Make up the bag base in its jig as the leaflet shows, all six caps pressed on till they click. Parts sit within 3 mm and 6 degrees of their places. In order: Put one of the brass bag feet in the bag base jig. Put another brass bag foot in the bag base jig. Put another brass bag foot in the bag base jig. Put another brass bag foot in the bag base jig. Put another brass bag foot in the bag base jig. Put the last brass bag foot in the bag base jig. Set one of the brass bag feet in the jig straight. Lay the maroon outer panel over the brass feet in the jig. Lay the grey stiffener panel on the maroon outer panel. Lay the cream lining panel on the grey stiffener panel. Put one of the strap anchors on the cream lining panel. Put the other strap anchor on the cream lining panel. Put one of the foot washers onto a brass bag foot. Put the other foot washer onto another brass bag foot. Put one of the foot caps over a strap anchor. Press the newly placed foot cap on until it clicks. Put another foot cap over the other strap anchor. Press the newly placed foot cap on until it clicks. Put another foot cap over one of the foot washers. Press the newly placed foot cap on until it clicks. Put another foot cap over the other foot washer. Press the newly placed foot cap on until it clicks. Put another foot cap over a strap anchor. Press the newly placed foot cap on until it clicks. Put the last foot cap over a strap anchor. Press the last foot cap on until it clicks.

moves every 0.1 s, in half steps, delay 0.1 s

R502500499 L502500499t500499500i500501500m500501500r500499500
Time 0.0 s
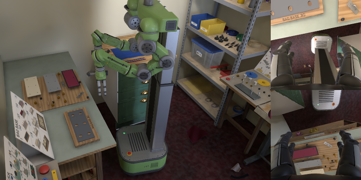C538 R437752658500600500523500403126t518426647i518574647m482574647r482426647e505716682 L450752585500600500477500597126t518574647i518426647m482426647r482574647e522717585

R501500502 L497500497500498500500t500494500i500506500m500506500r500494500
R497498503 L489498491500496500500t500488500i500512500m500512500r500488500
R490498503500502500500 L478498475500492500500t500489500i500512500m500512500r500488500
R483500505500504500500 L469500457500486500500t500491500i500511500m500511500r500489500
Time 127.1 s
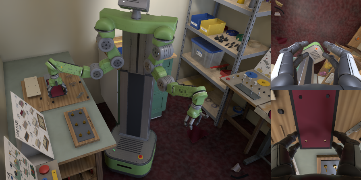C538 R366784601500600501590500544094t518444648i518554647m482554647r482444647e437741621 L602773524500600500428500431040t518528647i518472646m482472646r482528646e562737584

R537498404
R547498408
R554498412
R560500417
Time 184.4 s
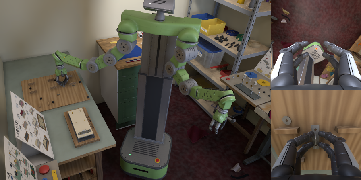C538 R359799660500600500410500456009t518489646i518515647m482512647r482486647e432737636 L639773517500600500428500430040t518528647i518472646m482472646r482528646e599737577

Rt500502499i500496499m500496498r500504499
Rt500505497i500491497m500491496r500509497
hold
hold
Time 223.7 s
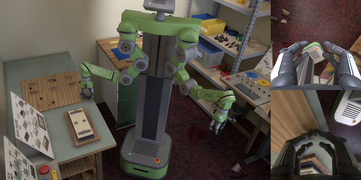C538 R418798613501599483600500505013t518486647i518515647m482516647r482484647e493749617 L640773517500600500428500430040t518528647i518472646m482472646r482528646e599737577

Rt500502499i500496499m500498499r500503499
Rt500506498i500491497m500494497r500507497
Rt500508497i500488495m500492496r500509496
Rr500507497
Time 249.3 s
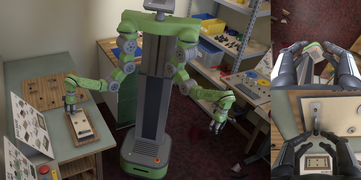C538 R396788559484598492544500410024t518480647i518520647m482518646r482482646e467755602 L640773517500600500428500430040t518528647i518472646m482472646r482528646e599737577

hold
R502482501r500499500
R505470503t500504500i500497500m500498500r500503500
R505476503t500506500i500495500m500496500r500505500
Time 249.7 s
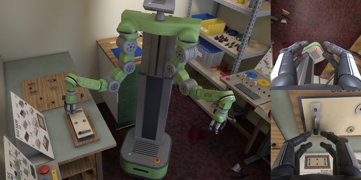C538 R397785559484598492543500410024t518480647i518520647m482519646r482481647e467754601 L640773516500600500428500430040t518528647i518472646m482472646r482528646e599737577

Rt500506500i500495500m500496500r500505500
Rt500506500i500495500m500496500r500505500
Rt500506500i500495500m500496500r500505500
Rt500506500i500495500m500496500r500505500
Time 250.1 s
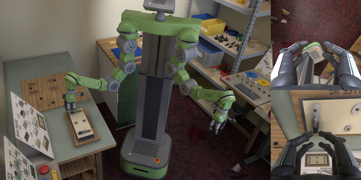C538 R397784560484598492544500410010t518488647i518514647m482515646r482486647e467753601 L640773517500600500428500430040t518528647i518472646m482472646r482528646e599737577

R501498502t500506500i500495500m500496500r500505500
Rt500505500i500495500m500495500r500505500
R501500502i500494500r500505500
R501506502i500495500m500495500r500505500
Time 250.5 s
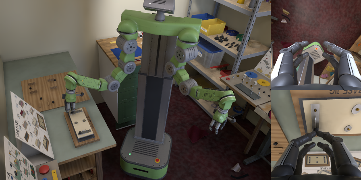C538 R397783560484598492544500410000t518495647i518509647m482510646r482492647e467753601 L640773517500600500428500430040t518528647i518472646m482472646r482528646e599737577

R501514502m500495500r500503500
R501518502t500502499i500497499m500499500r500502499
R501522502t500504498i500495498m500498499r500504498
R501524502
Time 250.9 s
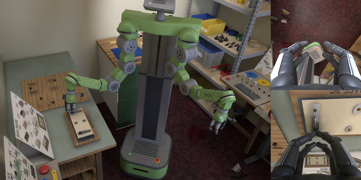C538 R397785559484598492544500410000t518494647i518507647m482508647r482494647e467754601 L640774517500600500428500430040t518528647i518472646m482472646r482528646e599737577

R501524504
R501516504501500498500
R501508504
R499498502
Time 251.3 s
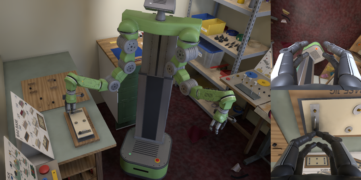C538 R397785559485599493543500410000t518494647i518507647m482508647r482495647e467754601 L640774517500600500428499430040t518528647i518472646m482472646r482528646e599737577

R501488502r500503499
R501488504t500499499i500500499m500501499r500499499
Rt500491500i500507500m500507500r500491500
Rt500486500i500512500m500511500r500486500
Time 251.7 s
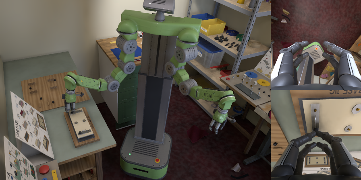C538 R397784560485599493544500410000t518493647i518508647m482509646r482494647e467753601 L639773516500600500428500430040t518528647i518472646m482472646r482528646e599737577

Rt500488500i500512500m500510500r500487500
R500498500
hold
Ri500501500
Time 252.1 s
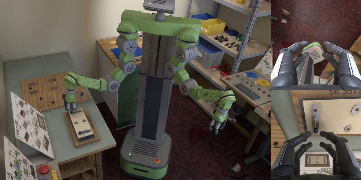C538 R397783559485599493543500410023t518480647i518519647m482519646r482481646e467753601 L640773516500600500428500430040t518528647i518472646m482472646r482528646e599737577

R501502502
R501516502
R498528501
R500524500
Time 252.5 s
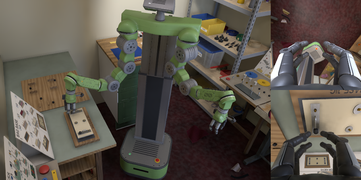C538 R397786559485599493544500410024t518480647i518520647m482520646r482480646e467754601 L640773517500600500428500430040t518528647i518472646m482472646r482528646e599737577

hold
R501500502
Rt500503500i500497500m500498500r500502500
Rt500505500i500495500m500495500r500505500
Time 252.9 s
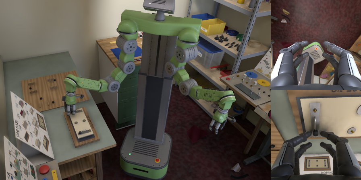C538 R397788559485599493544500410024t518480647i518520647m482520646r482480646e467755601 L640773516500600500428500430040t518528647i518472646m482472646r482528646e599737577

Rt500505500i500495500
Rt500504500i500496500m500495500r500505500
Rt500502499i500497499m500498499r500502499
Ri500497499
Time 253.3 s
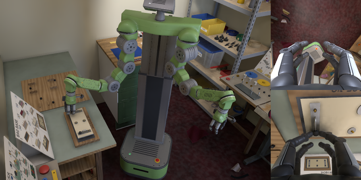C538 R397788559485599493543500410014t518485647i518515647m482514646r482485646e467755601 L640773517500600500428500430040t518528647i518472646m482472646r482528646e599737577

Rt500502500i500496499m500498500r500502500
R501494502t500503500m500499500r500501500
R501490502i500497499
R501492502
hold
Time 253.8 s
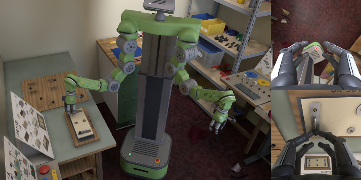C538 R397787559485599493543500410013t518486647i518515647m482513646r482487646e467755601 L640773516500600500428500430040t518528647i518472646m482472646r482528646e599737577

Rt500502499
hold
Ri500498499
Rt500501500i500499500
Rt500499500i500501500
Rt500498500i500502500m500502500r500498500
Rt500498500i500502500m500503500r500497500
Rt500497500i500503500m500504500r500496500
Rt500495500i500504500m500505501r500495501
hold
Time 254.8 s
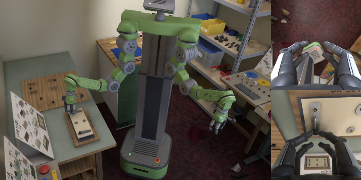C538 R397787559485599493543500410017t518483647i518517647m482515646r482484646e467754601 L640773517500600500428500430040t518528647i518472646m482472646r482528646e599737577

Rt500498500
Rm500502500
R501496502r500499500
R501488502
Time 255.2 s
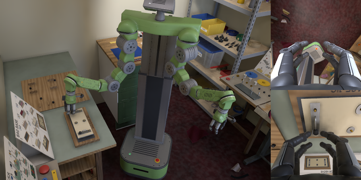C538 R397787559485599493543500410024t518480647i518520647m482519647r482481647e467754601 L640773517500600500428500430040t518528647i518472646m482472646r482528646e599737577

R501480502
R501476504500496500500
R500476506500492500500r500499500
R496484509500484500500
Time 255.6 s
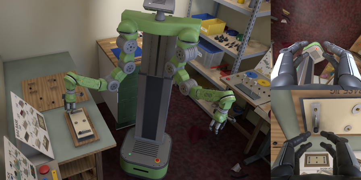C538 R397783560485599492545500411024t518480647i518520647m482520646r482480647e466753601 L640773516500600500428500430040t518528647i518472646m482472646r482528646e599737577

R493490512500474500500
R492494517500468500500
R493496519500466500500
R495496520500464500500
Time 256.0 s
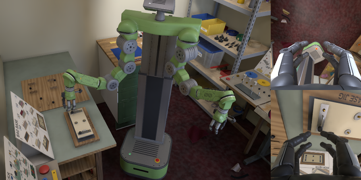C538 R395781562487599490561500421024t518480647i518520647m482520646r482479647e465752602 L640773517500600500428500430040t518528647i518472646m482472646r482528646e599737577

R495496520500464500500
R495496520500464500500
R496496522500464500500
R496496522500464500500
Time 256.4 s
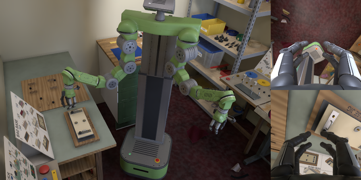C538 R394780566490599486580500440024t518480647i518520647m482520646r482479647e464750604 L640773517500600500428500430040t518528647i518472646m482472646r482528646e599737577

R496498524500464500500
R496496524498464501500
R497496526500464500500
R497498526500464500500
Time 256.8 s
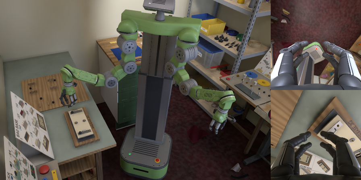C538 R393780571494598484593500464024t518480647i518520647m482520646r482479647e464749606 L640773517500600500428500430040t518528647i518472646m482472646r482528646e599737577

R497498528500464500500
R497498528500464500500
R498498530500464500500
R498498530500464500500
